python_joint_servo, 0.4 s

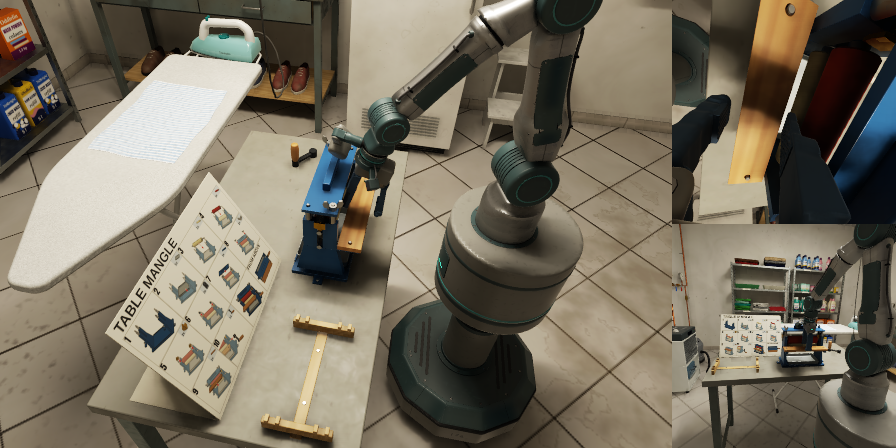R joints -17 3 134 -10 27 116, 431 98 149, 28 0 -96, 96 -1 28, 63. Torso joints 86. Base. Camera 320 943 919, 12 -70 -71, -98 -19 2
arm.servo_j([-0.290, 0.048, 2.343, -0.182, 0.479, 2.024])
arm.gripper.move(0.063)
torso.move(0.086)
base.move(0.000, 0.000, 0.000)

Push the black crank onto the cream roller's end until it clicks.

arm.servo_j([-0.295, -0.001, 2.352, -0.160, 0.524, 1.948])
arm.gripper.move(0.042)
